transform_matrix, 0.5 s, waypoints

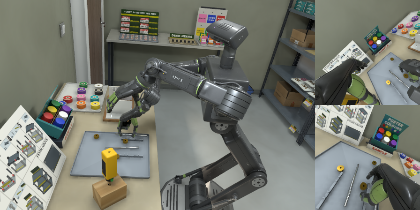R 461 207 906, -2 25 -97, 100 4 -1, 27, tips 15 18 124, 15 76 125, 6 44 74, -10 40 66, -21 40 59. L 450 332 1126, 1 0 -100, -100 -1 -1, 96, tips 15 12 123, 21 -106 124, 4 -106 125, -13 -107 122, -28 -104 102. Base. Camera 303 1178 1652, 2 -87 -50, -99 -8 9
right matrix: -0.033 0.999 -0.019 0.461 0.968 0.036 0.248 0.207 0.249 -0.011 -0.969 0.906; gripper: 0.027; thumb: 0.015 0.018 0.124; index: 0.015 0.076 0.125; middle: 0.006 0.044 0.074; ring: -0.010 0.040 0.066; little: -0.021 0.040 0.059
left matrix: 0.009 -1.000 0.008 0.450 -1.000 -0.010 -0.003 0.332 0.003 -0.008 -1.000 1.126; gripper: 0.096; thumb: 0.015 0.012 0.123; index: 0.021 -0.106 0.124; middle: 0.004 -0.106 0.125; ring: -0.013 -0.107 0.122; little: -0.028 -0.104 0.102
base: 0.000 0.000 0.000

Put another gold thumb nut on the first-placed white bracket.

right matrix: -0.037 0.999 -0.015 0.468 0.968 0.040 0.248 0.207 0.249 -0.006 -0.969 0.871; middle: 0.006 0.044 0.073
left matrix: 0.009 -1.000 0.007 0.449 -1.000 -0.009 -0.003 0.332 0.003 -0.007 -1.000 1.127
